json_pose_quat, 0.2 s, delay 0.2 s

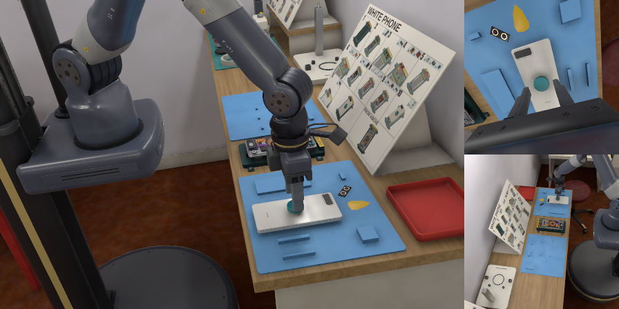R 443 -252 57, 1 0 -100, 1 -100 0, 48. Base. Camera 316 -914 593, 2 85 -53, 99 -10 -12
{"arm": {"position": [0.443, -0.252, 0.057], "rotation": [0.000, -1.000, -0.007, -0.005], "gripper": 0.048}, "base": [0.000, 0.000, 0.000]}

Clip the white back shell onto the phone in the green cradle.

{"arm": {"position": [0.443, -0.251, 0.052], "rotation": [-0.001, -1.000, -0.006, -0.005], "gripper": 0.042}}
